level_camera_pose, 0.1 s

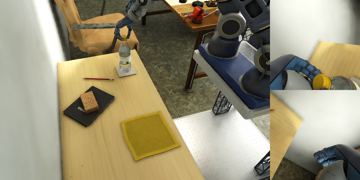R 4 510 1131, 0 100 0, -100 0 6, 78, tips 13 -6 104, 18 85 105, 3 85 105, -11 85 102. L -57 537 917, 0 100 0, 100 0 -6, 24, tips 12 -21 104, 17 -58 106, 3 -57 105, -10 -53 102. Camera 759, 0 71 71, 100 0 0
R501628533500600500400500506078t500500500i500500500m500500500r500500500 L486634479500600500600500494024t500500500i500500500m500500500r500500500

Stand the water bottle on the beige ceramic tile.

R501628533500600500400500506079i500499500 L486635479500600500600500494010t501491498i500507498m500502499
